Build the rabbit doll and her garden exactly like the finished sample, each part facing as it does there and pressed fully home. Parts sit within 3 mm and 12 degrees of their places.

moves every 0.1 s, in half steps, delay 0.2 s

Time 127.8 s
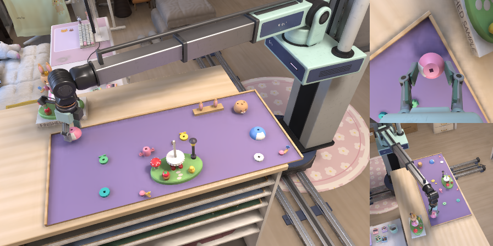C545 R398690438483599504525500597056e430634448

R614430455500490500500
R620438454502490500500
R622446454500490500500
R625450453500490498500
R627456453500488498500
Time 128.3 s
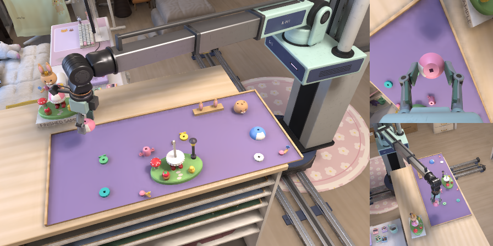C545 R419675430483598503519500598056e452621441

R627460451500488498500
R629464449500488500500
R629466451500488500500
R629472451500488500500
R631474449500488500500
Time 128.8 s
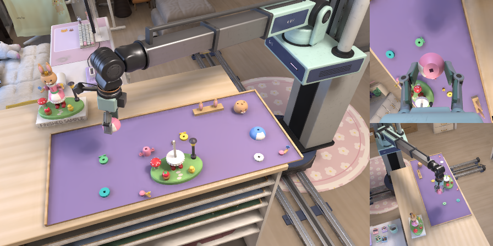C545 R444666421483598502511500599056e476614434

R631478449500490500500
R633482450500488498500
R631488451500488498500
R623496452500488498500
R612504457500490500500
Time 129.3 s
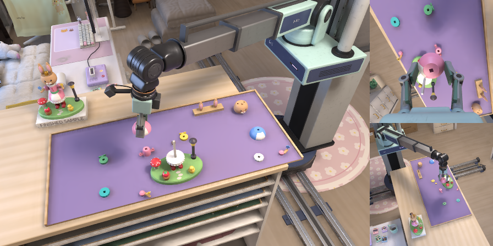C545 R473661410483598501502500600056e500610427

R584516468
R555524480500496500500
R527522491
hold
hold
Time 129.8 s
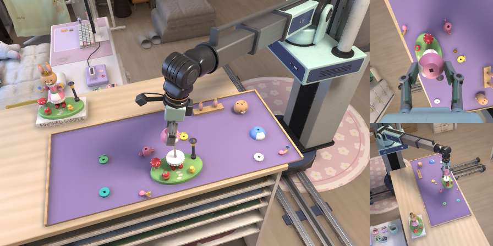C545 R489664404482598500497499600056e515613423

hold
hold
R500504500
R500506500
R500508500
R500508500
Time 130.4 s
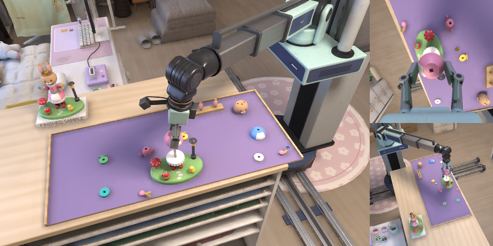C545 R490665404483598500497499600056e515614423

R500510500
R500510500
R500508500
hold
hold
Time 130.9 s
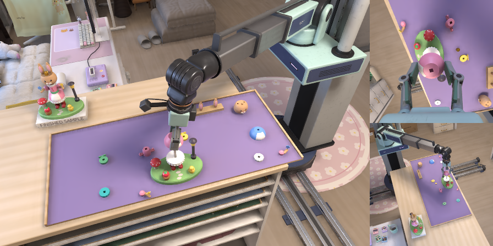C545 R490667404483598500497499600056e515615423

hold
R500506500
R500514500
R500528500
R500538500
R500546500
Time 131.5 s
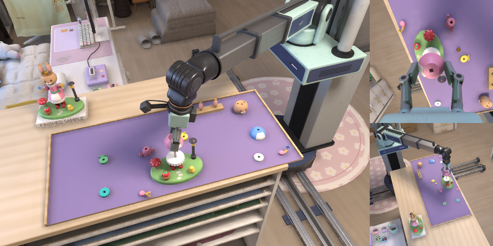C545 R490669404483598500497499600056e515617423

R500552500
R500554500
R500554500
R500552500
R500544500
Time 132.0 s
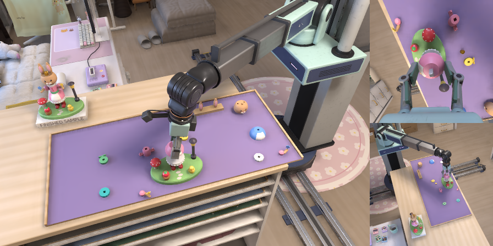C545 R490679404483598500497499600056e515626423

R500532500
R500520500
R500510500
R500504500
hold
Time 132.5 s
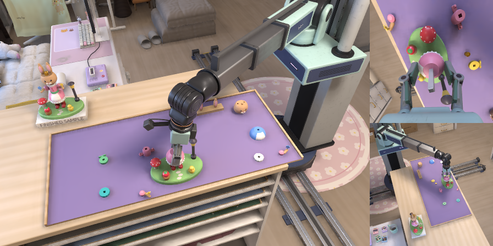C545 R490685404483598500497500600056e515631423

hold
R500502500
R500500500500500500514
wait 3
R500496500
R500482500
